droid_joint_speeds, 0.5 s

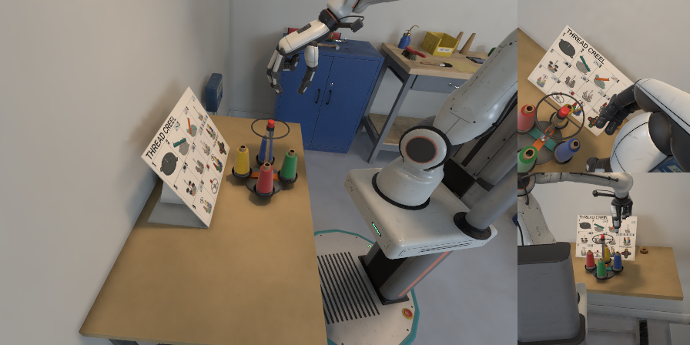R joints 59 -17 122 17 65 -84, 368 -288 338, 0 0 -100, 99 -13 0, 50, tips 21 31 177, 33 102 178, 9 102 178, -14 57 94, -30 55 85. Torso joints 508. Base. Camera 634 458 666, -18 -72 -66, -98 18 8

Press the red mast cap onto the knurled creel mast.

done
